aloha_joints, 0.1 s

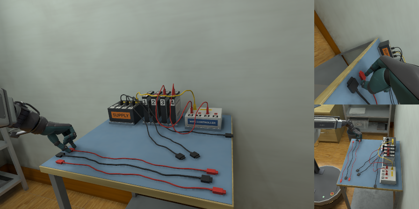R joints -41 68 40 -48 -58 51, 527 255 17, 3 -42 -90, 100 7 0, 0, tips 15 40 123, 15 70 123, 6 37 87, -8 31 78, -18 32 70. Torso joints 700. Base. Camera 41 -329 386, 88 35 -31, 34 -94 -9
[-0.718, 1.187, 0.040, -0.835, -1.020, 0.894, 0.00, 0.015, 0.040, 0.123, 0.015, 0.070, 0.123, 0.006, 0.037, 0.087, -0.008, 0.031, 0.078, -0.018, 0.032, 0.070, 0.700, 0.000, 0.000, 0.000]

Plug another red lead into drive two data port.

[-0.663, 1.190, 0.019, -0.725, -0.881, 0.887, 0.00, 0.015, 0.044, 0.122, 0.015, 0.064, 0.122, 0.006, 0.036, 0.086, -0.009, 0.031, 0.078, -0.017, 0.032, 0.070, 0.700, 0.000, 0.000, 0.000]
